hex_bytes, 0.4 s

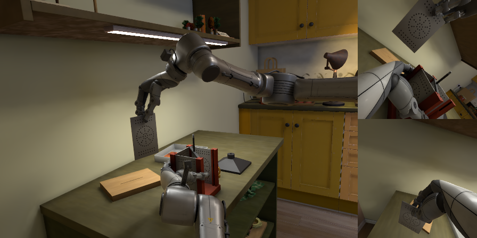R -108 128 714, -30 93 -20, -72 -8 69, 0, tips 17 44 134, 25 58 135, 7 57 135, -11 47 61. L 14 307 736, 59 13 80, 80 0 -60, 104, tips 9 8 132, 25 -119 130, 7 -114 134, -11 -116 130. Base. Camera 409, -1 19 98, 100 6 0

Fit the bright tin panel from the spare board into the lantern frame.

65B49A5AC84280F6DFFFC8007F480380080080080080080080080080080080080080080080018B800800800800800800800800800800800800800800800
